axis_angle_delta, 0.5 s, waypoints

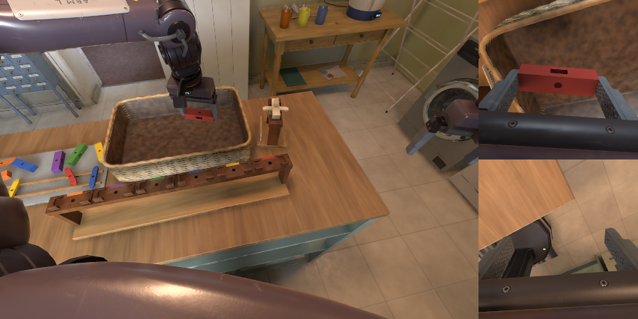R 501 -374 1169, -1 1 -100, 0 -100 -1, 110. L 576 217 1115, 16 2 -99, -5 100 1, 89. Base. Head 12 54. Camera 139 -2 1542, 56 13 -82, 21 -98 -1

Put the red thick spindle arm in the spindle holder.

right position: -0.6 0.9 0.7; rotation: -0.77 -0.64 0.08 0.7
left position: -0.6 0.9 0.2; rotation: -0.85 -0.53 0.07 0.6; gripper: 7.9
base: 1.0 -3.7 -1.9
